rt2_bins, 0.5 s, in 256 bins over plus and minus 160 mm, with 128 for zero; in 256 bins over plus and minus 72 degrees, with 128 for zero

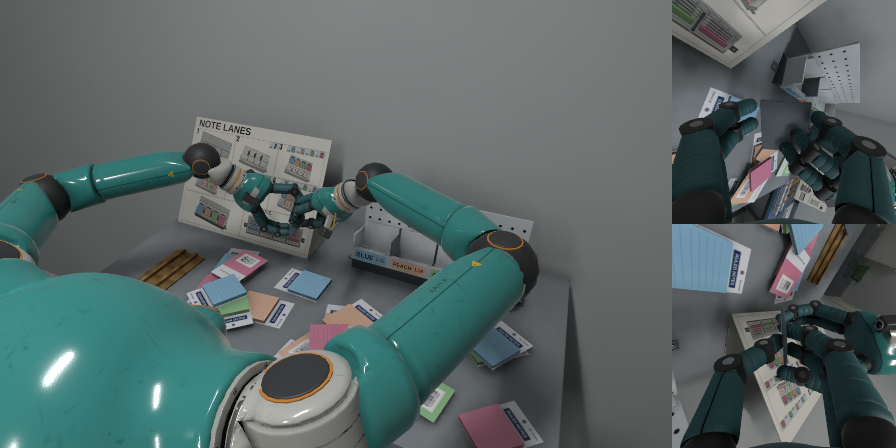R 558 62 165, 15 76 -63, -43 63 65, 0, tips 0 -8 145, 12 8 146, -12 8 146. L 577 92 157, 43 -62 -65, 31 -58 76, 59, tips 0 39 146, 12 -37 147, -12 -37 146. Base. Camera -161 -363 690, 76 36 -54, 43 -90 -1

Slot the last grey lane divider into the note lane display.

0 133 84 149 119 127 124 255 128 128 128 128 128 128 128 128 128 98 169 145 138 130 123 134 128 128 128 128 128 128 128 128 128 128 128 128
